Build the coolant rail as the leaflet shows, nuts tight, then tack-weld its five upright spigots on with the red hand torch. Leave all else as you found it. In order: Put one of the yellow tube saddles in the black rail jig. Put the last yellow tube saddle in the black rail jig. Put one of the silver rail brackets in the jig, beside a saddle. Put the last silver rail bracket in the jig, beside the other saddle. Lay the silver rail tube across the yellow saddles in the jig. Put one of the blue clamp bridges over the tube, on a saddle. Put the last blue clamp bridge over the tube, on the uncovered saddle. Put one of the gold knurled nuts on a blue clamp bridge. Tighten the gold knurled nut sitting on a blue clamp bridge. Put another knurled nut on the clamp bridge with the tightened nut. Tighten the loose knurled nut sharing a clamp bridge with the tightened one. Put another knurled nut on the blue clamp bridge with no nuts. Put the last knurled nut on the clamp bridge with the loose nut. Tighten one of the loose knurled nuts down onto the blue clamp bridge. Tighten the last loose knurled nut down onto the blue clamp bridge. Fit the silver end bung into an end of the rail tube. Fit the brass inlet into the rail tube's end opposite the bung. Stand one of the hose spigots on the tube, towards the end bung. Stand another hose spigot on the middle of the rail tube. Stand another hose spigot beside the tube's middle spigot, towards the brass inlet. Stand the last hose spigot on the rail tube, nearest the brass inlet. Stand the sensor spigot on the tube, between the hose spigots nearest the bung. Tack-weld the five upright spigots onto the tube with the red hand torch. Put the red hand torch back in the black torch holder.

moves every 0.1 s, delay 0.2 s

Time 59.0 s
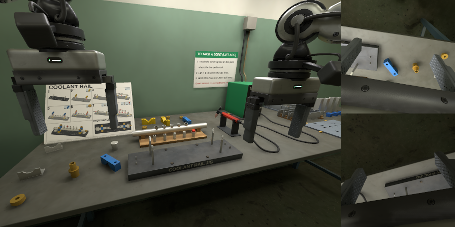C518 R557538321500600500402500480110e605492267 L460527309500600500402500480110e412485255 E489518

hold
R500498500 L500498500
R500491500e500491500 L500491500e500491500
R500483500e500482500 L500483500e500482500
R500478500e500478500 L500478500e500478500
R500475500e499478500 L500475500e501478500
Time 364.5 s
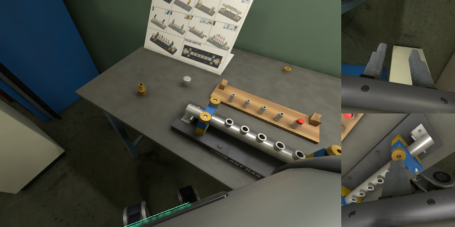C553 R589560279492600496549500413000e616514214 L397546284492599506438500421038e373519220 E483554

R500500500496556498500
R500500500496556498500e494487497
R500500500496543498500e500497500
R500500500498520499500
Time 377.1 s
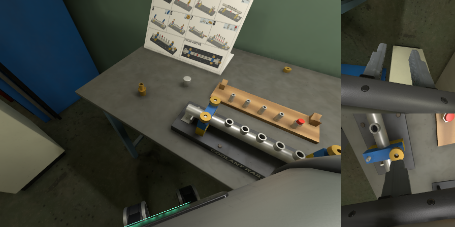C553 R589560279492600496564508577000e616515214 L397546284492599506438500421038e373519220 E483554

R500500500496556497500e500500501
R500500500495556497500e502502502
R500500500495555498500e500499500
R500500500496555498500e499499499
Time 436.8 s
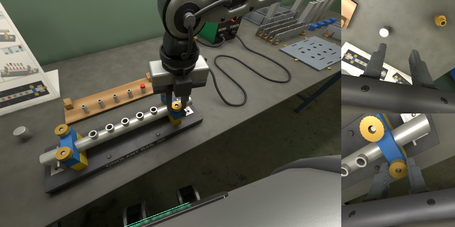C554 R505573309500600501599500512027e574500317 L398546284492599506438500421038e374519220 E483554

R501500497499556500500
R501500497499556500500
R501500497499547500500
R500500497500525500500
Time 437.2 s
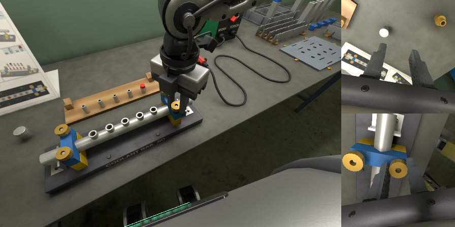C553 R505573309500600500574500432027e573495315 L398546284492599506438500421038e374519220 E483554

hold
hold
R500500500500500500500
hold
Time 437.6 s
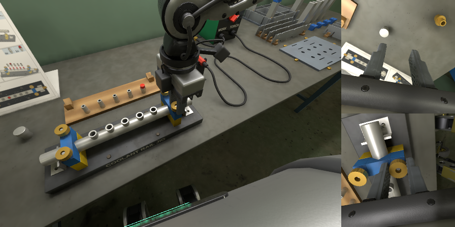C553 R505573309500600500547500412027e572493315 L398546284492599506438500421038e374519220 E483554

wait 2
R500500499500500500510
R500500499500500500509
R500500500500499500500
R500499500500484500500
R500499499499461500500
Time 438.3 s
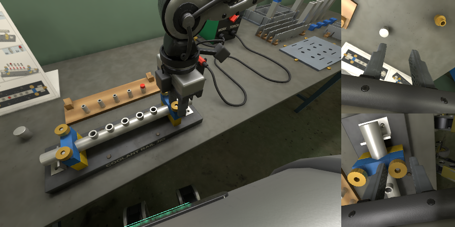C553 R505573309500600500547500412037e572493315 L398546284492599506438500421038e374519220 E483554

R500500499499448500500
R500500500500445501500
R500500500500444501500e503508503
R500500500500444500500
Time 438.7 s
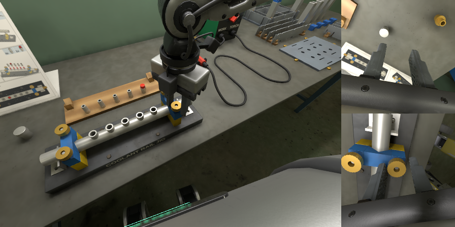C553 R505573309500600500584499445036e573497316 L398546284492599506438500421038e373519220 E483554

R500500500500444500500
R500500500500444500500
R500500500500444500500e501507502
R500500500500444500500
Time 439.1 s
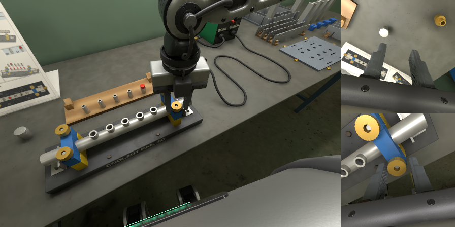C553 R505573309500600500596500528036e574501318 L398546284492599506438500421038e374519220 E483554

R500500500500444500500
R500500500500444500500e500506502
R500500500500444500500
R500500500500444500500
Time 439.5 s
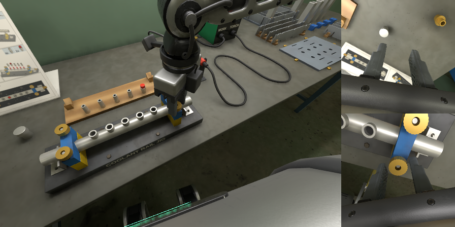C553 R505573309500600500542500591036e575505319 L398546284492599506438500421038e374519220 E483554

R500500500500444500500
R500500500500444500500e500504501
R500500500499444500500
R500500500499444500500
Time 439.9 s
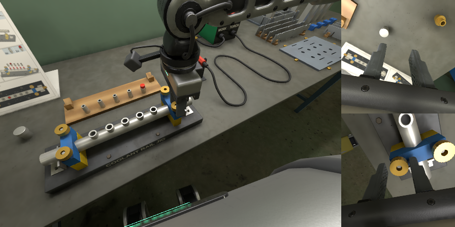C553 R505573309500600500458500591036e575508320 L398546284492599506438500421038e374519220 E483554

R500500500500444500500
R500500500500444500500e500504501
R500500500500444500500
R500500500500444500500
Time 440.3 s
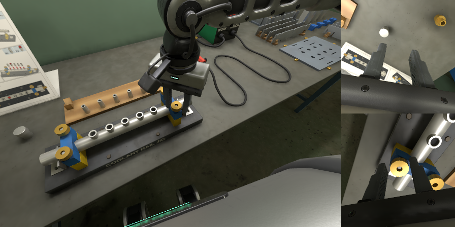C553 R505572309500600500407500537036e576511321 L398546284492599506438500421038e373519220 E483554

R500501500500444500500e500505501
R500500500500444500500
R500500500500444500500
R500500500500444500500
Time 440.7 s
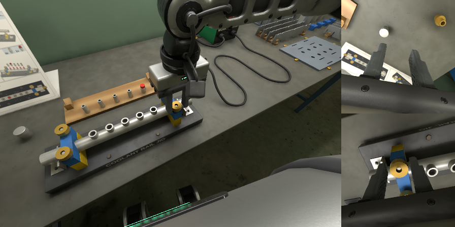C553 R505573309500600500411500454036e576513321 L398546284492599506438500421038e373519220 E483554

R500500500500459500500e501503501
R500500500500482500464
hold
hold
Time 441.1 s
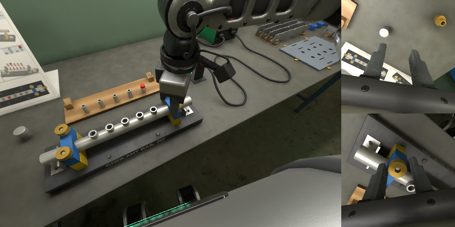C553 R505573309500600500479500402036e576516322 L398546284492599506438500421038e374519220 E483554

hold
hold
R500501499499515500500
R500501499499538500500
R500501499500552500500e500494499
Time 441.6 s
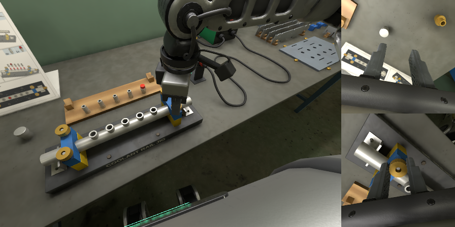C553 R505573309500600500482500402027e576516322 L398546284492599506438500421038e373519220 E483554

R500501499500556500500
R500501499499556500500e499492498
R500501500499556500500
R501501500500556500500
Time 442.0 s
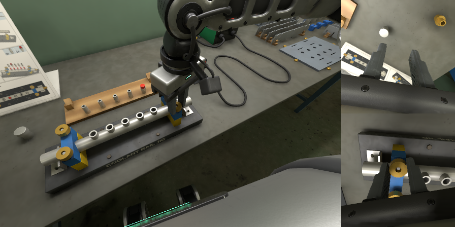C553 R505573309500600501423500436027e576514321 L398546284492599506438500421038e374519220 E483554

R501501500500556500500
R501501500500556500500e500495499
R502501500500557500500
R502501500500557500500e501493498
